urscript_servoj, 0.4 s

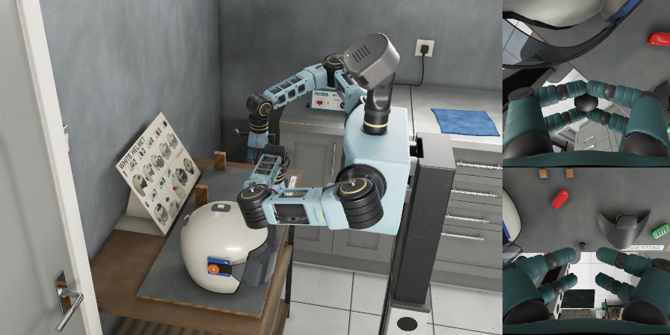R joints 117 69 -126 119 -87 77 -44, 412 -294 226, 0 0 -100, 0 -100 0, 21, tips 19 -19 109, 19 18 109, -19 19 109, -19 -19 109. L joints 69 -9 -93 83 -110 88 48, 330 -143 137, 0 0 -100, 70 -71 0, 0, tips 19 6 108, 19 -7 108, -19 -7 108, -19 6 108. Torso joints 829. Base. Camera 99 1280 1189, 18 -84 -52, -98 -21 1
servoj([2.0483, 1.2110, -2.1964, 2.0711, -1.5105, 1.3373, -0.7660]) # right
rq_move(207) # right
set_thumb([0.019, -0.019, 0.109]) # right
set_index([0.019, 0.018, 0.109]) # right
set_middle([-0.019, 0.019, 0.109]) # right
set_ring([-0.019, -0.019, 0.109]) # right
servoj([1.2063, -0.1598, -1.6268, 1.4479, -1.9276, 1.5284, 0.8313]) # left
rq_move(255) # left
set_thumb([0.019, 0.006, 0.108]) # left
set_index([0.019, -0.007, 0.108]) # left
set_middle([-0.019, -0.007, 0.108]) # left
set_ring([-0.019, 0.006, 0.108]) # left
set_torso([0.829])
set_base([0.000, 0.000, 0.0000])

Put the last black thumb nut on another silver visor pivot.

servoj([2.0099, 1.2191, -2.1950, 2.0949, -1.5441, 1.3231, -0.8124]) # right
rq_move(208) # right
set_index([0.019, 0.018, 0.108]) # right
set_middle([-0.019, 0.018, 0.109]) # right
servoj([1.2166, -0.1414, -1.5847, 1.4639, -1.8902, 1.5642, 0.8846]) # left
set_thumb([0.019, 0.004, 0.106]) # left
set_index([0.019, -0.001, 0.104]) # left
set_middle([-0.019, -0.002, 0.105]) # left
set_ring([-0.019, 0.001, 0.104]) # left
set_base([0.000, 0.000, 0.0007])
